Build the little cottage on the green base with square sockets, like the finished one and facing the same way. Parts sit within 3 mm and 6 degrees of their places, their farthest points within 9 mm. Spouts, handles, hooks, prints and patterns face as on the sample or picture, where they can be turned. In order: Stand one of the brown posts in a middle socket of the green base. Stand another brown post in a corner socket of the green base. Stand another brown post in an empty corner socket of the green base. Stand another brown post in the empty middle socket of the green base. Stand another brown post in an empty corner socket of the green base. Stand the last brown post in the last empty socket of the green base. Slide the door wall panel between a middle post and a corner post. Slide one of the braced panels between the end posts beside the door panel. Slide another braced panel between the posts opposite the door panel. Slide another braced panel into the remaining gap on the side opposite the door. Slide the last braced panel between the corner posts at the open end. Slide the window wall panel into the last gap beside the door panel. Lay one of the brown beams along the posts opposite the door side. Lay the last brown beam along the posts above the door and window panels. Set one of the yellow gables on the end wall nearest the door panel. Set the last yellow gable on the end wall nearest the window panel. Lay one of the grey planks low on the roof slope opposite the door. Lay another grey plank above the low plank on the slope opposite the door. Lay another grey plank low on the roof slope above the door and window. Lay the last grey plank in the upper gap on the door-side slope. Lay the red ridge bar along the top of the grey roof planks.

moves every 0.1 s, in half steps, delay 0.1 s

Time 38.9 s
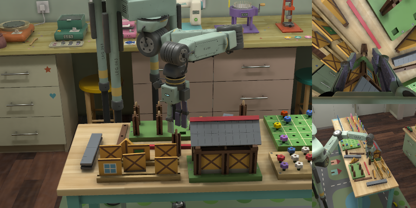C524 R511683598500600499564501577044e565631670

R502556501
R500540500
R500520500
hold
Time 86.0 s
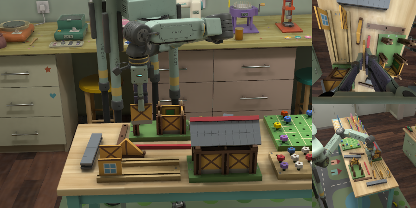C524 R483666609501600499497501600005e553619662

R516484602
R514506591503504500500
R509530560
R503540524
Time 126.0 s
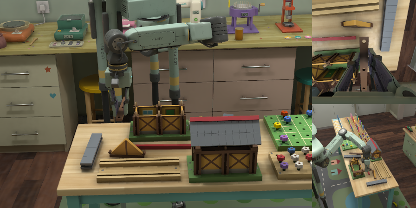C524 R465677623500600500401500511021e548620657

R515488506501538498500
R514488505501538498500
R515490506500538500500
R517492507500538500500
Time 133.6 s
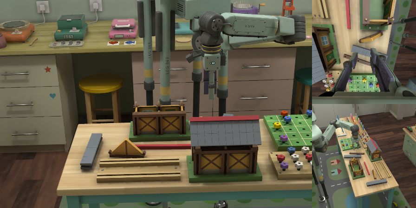C524 R544667629500600501501499600035e622625669

B505512500
hold
hold
hold
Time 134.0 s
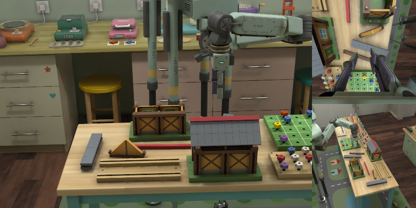C524 R550667628500600501501499600035e628625669

hold
hold
R511496495500498500509e505490511
R520492492500494500500e508482520
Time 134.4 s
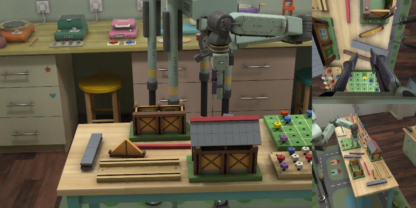C524 R550667628500600501501499600035e628625669

R520498492500482500500e508484520
R513508495500470500500
R511514495500464500500
R513518495500462500500
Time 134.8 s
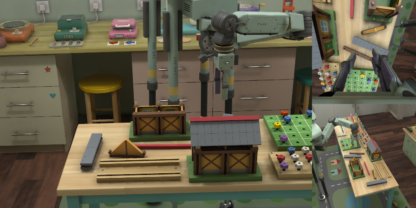C524 R553667627500600501488499599044e629622673

R516526494500462500500
R520532492500462500500
R520534492500462500500
R521534491500462500500
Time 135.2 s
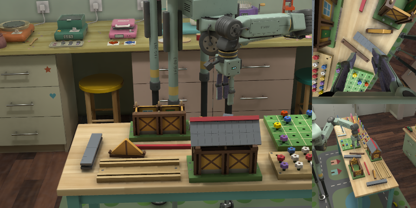C524 R557672625500600501461499592044e631621676

R521536491498462499500
R523536492498462499500
R523534492500462500500
R523534492500462500500
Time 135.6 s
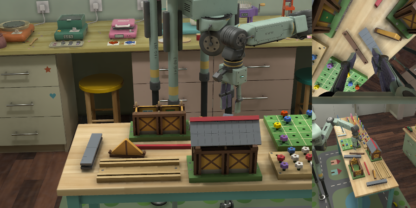C524 R561679624500600500437500578044e633622678

R520534492500462500500
R517530493498462499500
R515524493498462499500
R513524495500464500500
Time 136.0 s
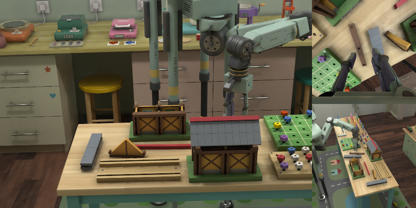C524 R566686622500600501418500557044e634623680

R516536494499470502500
R519550494499480502500
R515556493500488500500
R509550494
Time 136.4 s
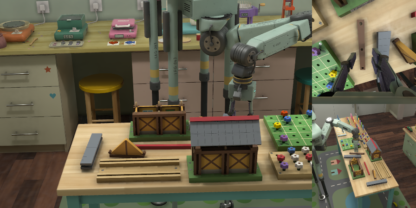C524 R569694621500600500408500538044e635625681

R504528498
R502508501
hold
hold
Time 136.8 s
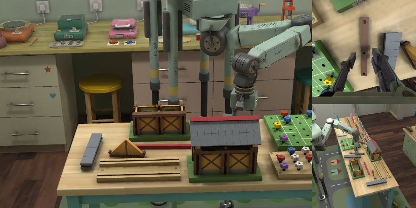C524 R570701620500600501407500536044e636628681

R498512499
R498526499497502500485
R498530499
R500526500500500500500
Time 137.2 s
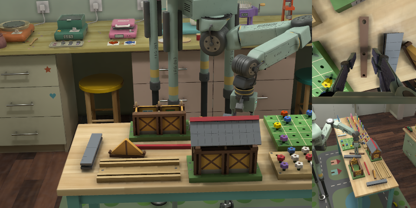C524 R570703620500600500407500537043e636629680

R500514500
hold
hold
R500500500500500500480
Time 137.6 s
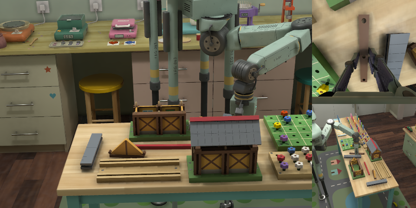C524 R570707620500600500407500537029e636631680

hold
hold
hold
hold
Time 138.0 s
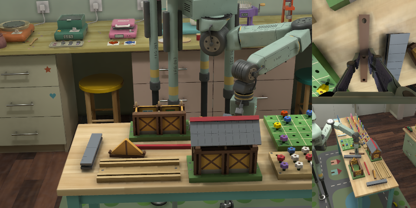C524 R570707620500600500407500537022e636631680

hold
hold
hold
R500476500
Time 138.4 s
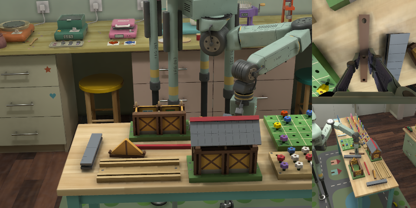C524 R570707620500600500407500537021e636631680

R500450500
R499422502
R492406504
R469408513500502500500
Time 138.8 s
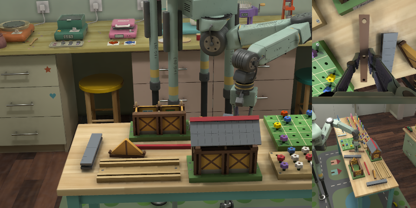C524 R570695620500600499407500537021e636627681

R449424520500508500500
R445450522500520500500e483484478
R451470522502530501500e486496475
R448482522502536501500e485500472
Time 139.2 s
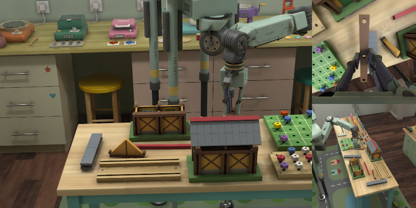C524 R560681624500600499411501545021e632619680

R441484525500538500500
R432484530500540500500
R427486531500538500500
R423486534500538500500
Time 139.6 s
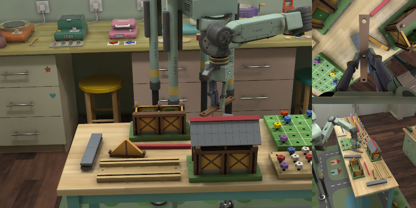C524 R547677630500600499427501568021e628618673

R420486534502538501500
R420486534502536501500
R423486534500536500500
R421486535500538500500
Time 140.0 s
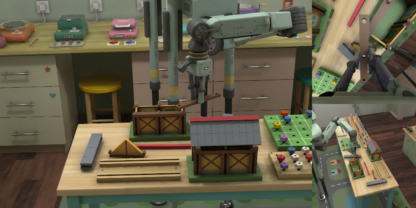C524 R531674637500600500448500586021e619616663

R421486535502538501500
R420486534502538501500e436524438
R425486530499536502500e435534440
R436492526499538502500
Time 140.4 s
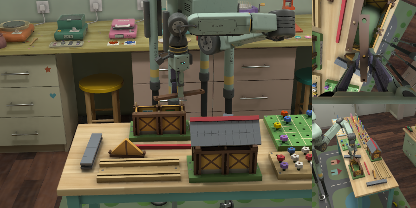C524 R514671645500600500474500597021e606616652

R447496524500536500500
R449504523502530501500
R447514524502522501500
R459530517500512500500
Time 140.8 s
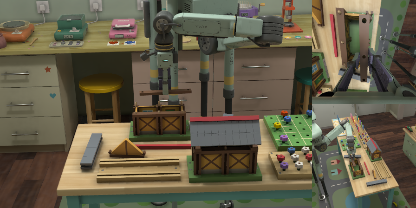C524 R502671650500600500498500600021e594618644

R476538510
R492526504
hold
R500500500
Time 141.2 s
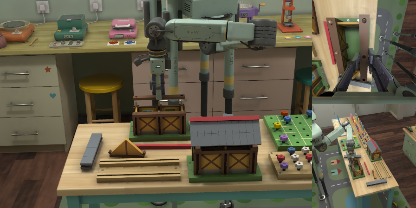C524 R498677652500600500501500600021e587620641

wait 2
R498508499
R498516499
R498518499
R500516500502500501500
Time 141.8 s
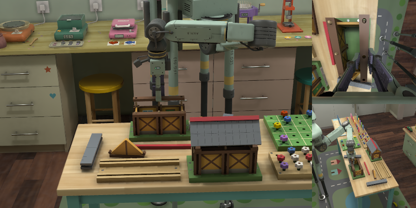C524 R497678652500600500501500600021e587621640

R500518500
R500522500
R500524500
R500524500
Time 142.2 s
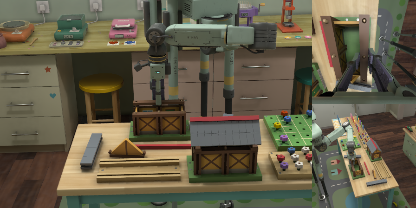C524 R497682652500600501501499600021e587622640

R501518498
hold
hold
hold
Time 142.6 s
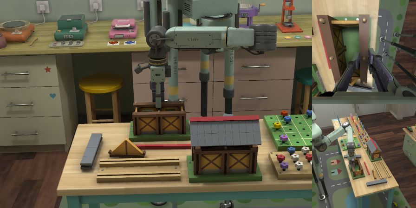C524 R497684652499600501501499600022e587623640

R501506498
R500500500500498500513
hold
hold
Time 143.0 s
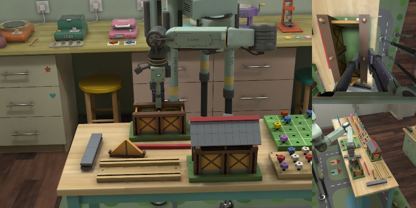C524 R497684652499600501500499600023e587623640

hold
R500498497
hold
R500500500
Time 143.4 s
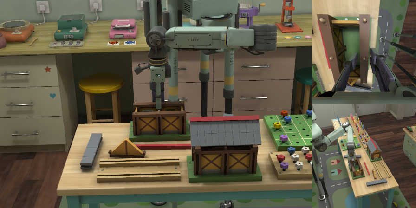C524 R497684651499600501500499600034e587623640

hold
hold
R500478500
R504458498500502500500
R519452494498506499500
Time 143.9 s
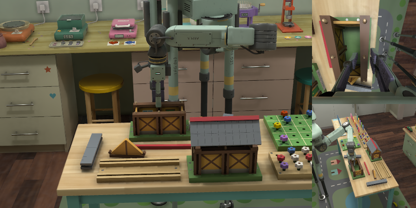C524 R497681651499600500500500600034e587623640

R534458487500514500500
R536474486501526498500
R531488487501534498500
R529498491500538500500
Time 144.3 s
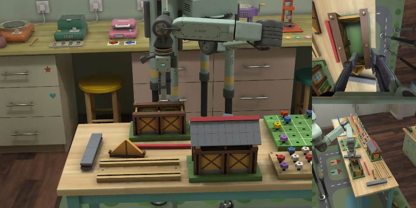C524 R504674649500600501514500599034e593621643

R530498489500538500500
R532498489498540499500
R536498486498540499500
R539500486500538500500
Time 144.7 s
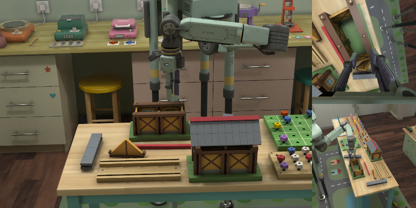C524 R510674647500600500541500591034e599626644

R542500486501538498500e538502522
R540500484501538498500e536492525
R539500486498540499500e533500523
R536502486498540499500e533494526
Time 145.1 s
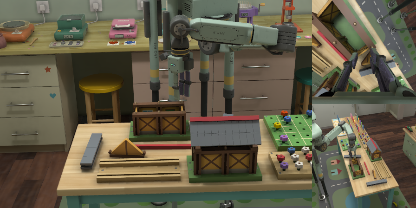C524 R518673643500600501565499576034e606627648

R532504489500540500500e529490525
R529504491500540500500
R526506491500538500500
R523506492498538499500e517496517
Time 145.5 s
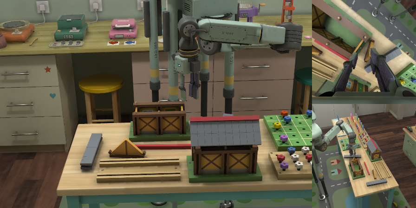C524 R525674641500600500584500554034e613628653

R523510492500536500500e517486522
R534528487501528498500e526504523
R543548484500516500500e534534524
R532554489
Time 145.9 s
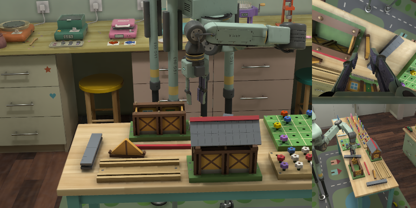C524 R531679639501600500594499534034e618628657

R516548494500502500500
R506528499
R502510501
R500500500
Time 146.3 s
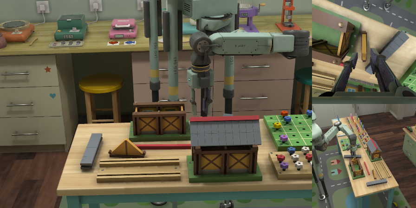C524 R535687637500600500595499532034e622635659

hold
hold
hold
R500514500
R500530500
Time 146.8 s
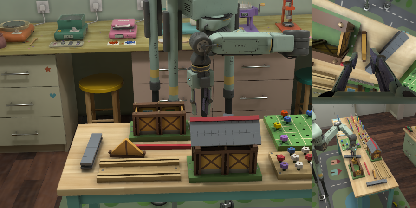C524 R535687637500600500595500532034e622635659

R499544502
R500548500500500500486
R502540501
R500528500
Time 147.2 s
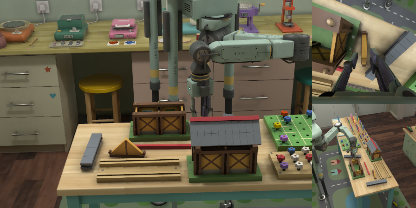C524 R535696637501600500595499532031e622638659

R500514500
hold
hold
R500500500497500500480
hold
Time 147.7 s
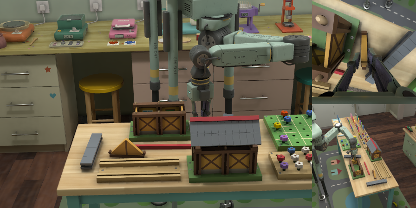C524 R535699638501600500595499532020e622640659

R500500500500500500500
hold
hold
hold
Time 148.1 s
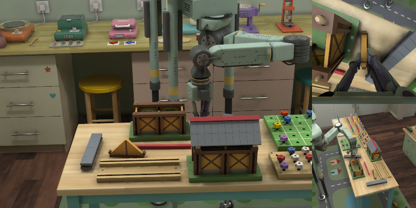C524 R535699638500600500595500532013e622640659

hold
hold
R500480500
R500456500
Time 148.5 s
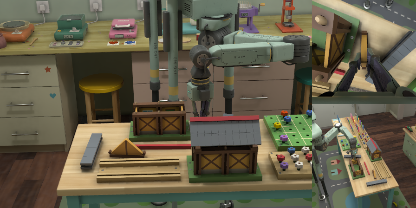C524 R535699638500600500595500532013e622640659

R500430500
R500414500
R496402499
R489402502
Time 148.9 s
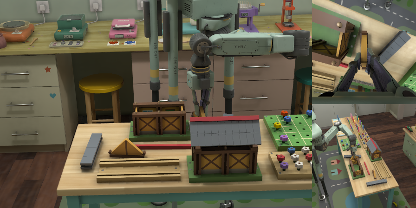C524 R535686638500600499595500532013e622634659

R477416506500510500500
R465432507500522500500
R457456509501530498500
R451474510500532500500
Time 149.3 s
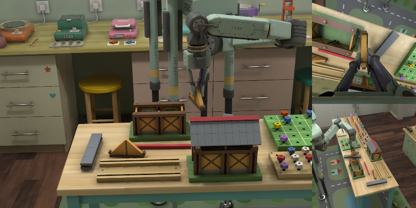C524 R531668639500600499597500525013e617625657

R451490510500532500500
R458502507500528500500
R469520505502518501500
R482530505
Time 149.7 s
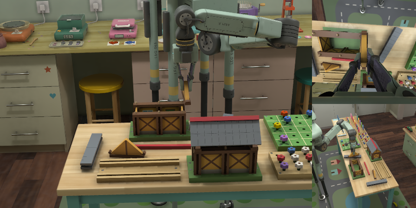C524 R521665641501600499600499503013e608623651

R493522503
hold
hold
hold
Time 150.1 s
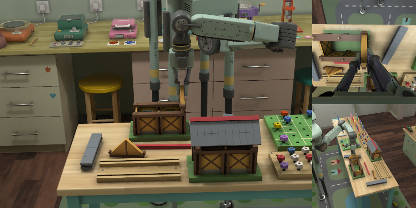C524 R518669641500600500600500500013e607625649

R502508501497500500500
R502516501
R502518501497500500500
R500516500
R500516500
